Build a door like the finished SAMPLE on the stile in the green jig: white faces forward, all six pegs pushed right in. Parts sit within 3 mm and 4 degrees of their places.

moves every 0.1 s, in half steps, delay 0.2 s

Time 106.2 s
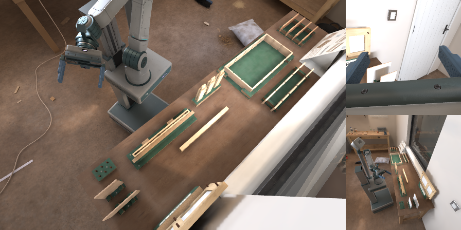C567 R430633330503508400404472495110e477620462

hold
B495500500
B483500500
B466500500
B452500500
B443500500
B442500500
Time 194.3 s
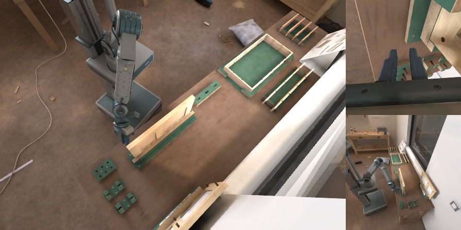C567 R446743304499584445578466447018e464630395

R459502431489474531500e540554462
R459502431489474531500e542560461
R460502429489474531500e542566461
R461502431489476531500e540570462
R466500440490478528500
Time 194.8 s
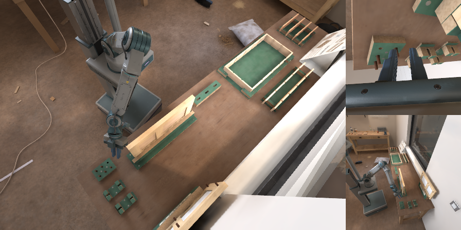C567 R436744287491577437594486468018e473643385

R472500452492482521500
R483500474495490512500
R493500490
hold
R502500499498500501500
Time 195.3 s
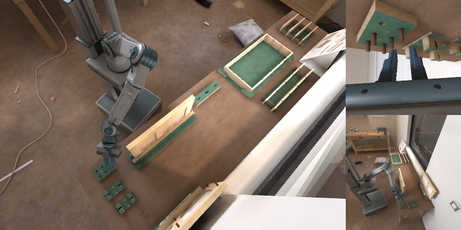C567 R429745277487572432598499481018e478653379

R500500500
hold
hold
hold
R497514499
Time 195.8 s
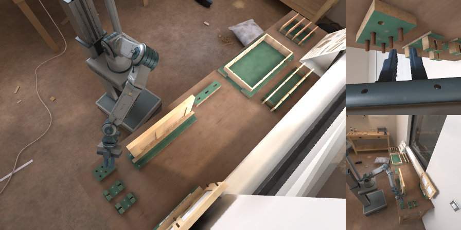C567 R430745277487571431598499481018e478654379

R497526499
R497536497
R497532497502500499500
R497520499
hold
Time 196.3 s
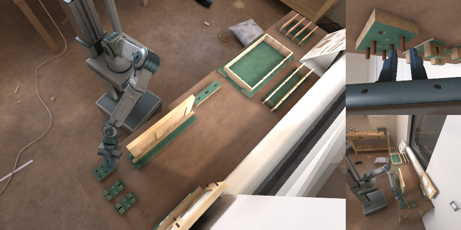C567 R429751277487572431598499481018e480659377

hold
R501500502500500500481
hold
hold
hold
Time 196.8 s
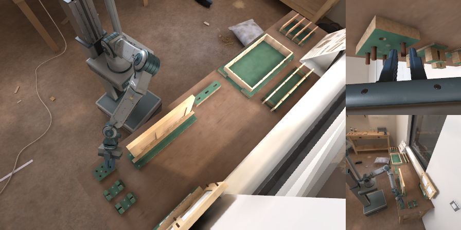C567 R429752277487572432598499481006e480660376

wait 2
R498486501
R498468501
R498450501
R500448500
R499464498
R500484500
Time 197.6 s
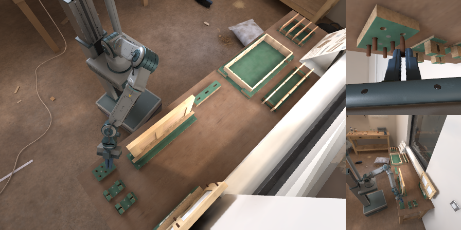C567 R429745277487572432598499481006e476652379

R500498500
hold
hold
R506502511502508493500
R510502524503516484500
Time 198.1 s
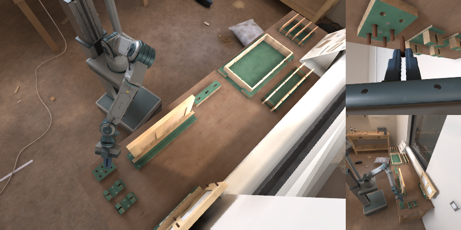C567 R429741277487572432598499481006e475650380

R513502534507522475500
R516504537508526472500
R517502539508526472500
R517502541508526472500
R517502541509526470500
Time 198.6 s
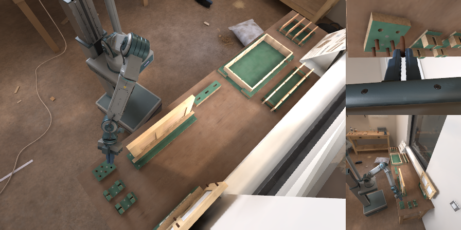C567 R432742284489577437591482463006e468641383

R517504541509528470500
R519504540510528472500
R521502539508526472500
R519502538508526472500
R520502538509526470500
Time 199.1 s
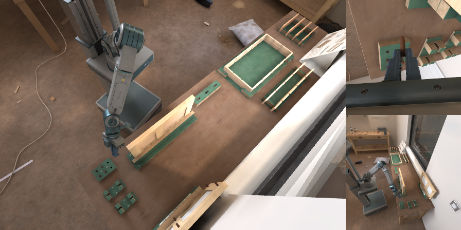C567 R437742294495583445573465441006e465635388

R524502536509526470500
R524502534508528472500
R525502532508528472500
R527502531508526472500
R529502531507526470500
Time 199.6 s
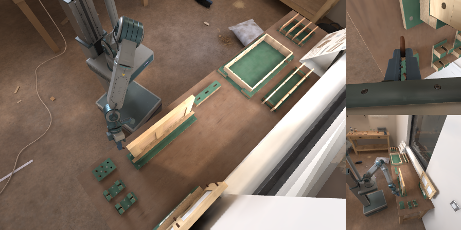C567 R443743303504587451547455424006e465632392

R529502531507526470500
R531502530509526470500
R531502530510526472500
R532502528508526472500
R534500527508526472500
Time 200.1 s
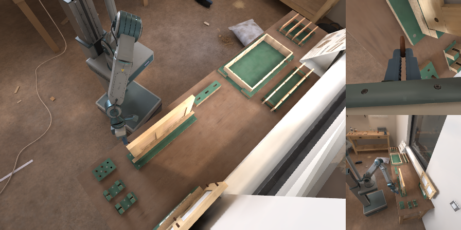C567 R450743311515588455516453413006e463629395

R533500525508526472500
R535500524507526470500
R537502524507526470500e499494509
R536500522507526470500e501494508
R535500523510526472500
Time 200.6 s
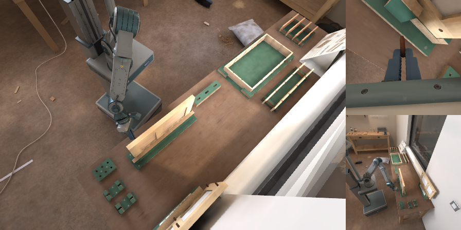C567 R459743317527586456484458410006e461626398

R536500522510526472500
R535500523508526472500
R536500522507526470500
R536500522507526470500
R536500522507528470500
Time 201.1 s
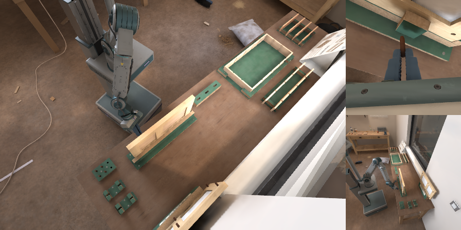C567 R468743323537581454455473415006e460625400

R536500522508526472500
R536500522508526472500
R536500520508526472500
R539500517508524472500
R542502506506518479500
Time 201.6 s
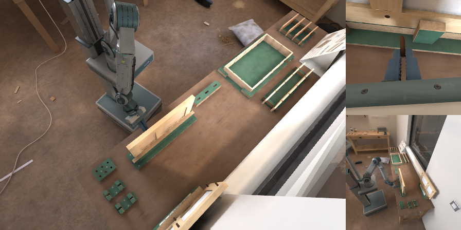C567 R477743328544574450432492428006e461624402

R540504493503510489500
R527504491501504496500
R511502496499502498500
hold
hold
